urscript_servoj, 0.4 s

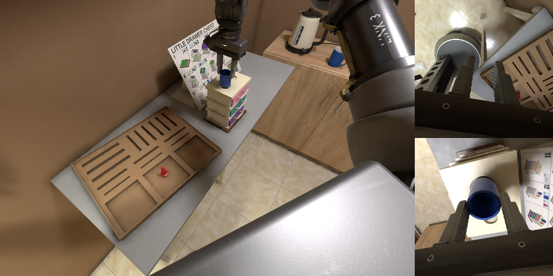R joints 116 25 -134 68 -69 34 11, 635 -347 249, 0 0 -100, 87 49 0, 43. L joints 151 52 -134 125 -78 32 -147, 399 384 347, 0 0 -100, 87 -50 0, 26. Torso joints 822. Base. Camera 118 -32 640, 55 -26 -79, -42 -91 0
servoj([2.0294, 0.4351, -2.3301, 1.1897, -1.2063, 0.5850, 0.1949]) # right
rq_move(156) # right
servoj([2.6337, 0.9051, -2.3342, 2.1844, -1.3532, 0.5626, -2.5655]) # left
rq_move(195) # left
set_torso([0.822])
set_base([0.000, 0.000, 0.0000])

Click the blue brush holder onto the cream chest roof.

servoj([2.0267, 0.4392, -2.3264, 1.1975, -1.2035, 0.5777, 0.2007]) # right
rq_move(174) # right
servoj([2.6332, 0.9041, -2.3338, 2.1843, -1.3528, 0.5628, -2.5647]) # left
set_base([0.000, 0.000, -0.0002])
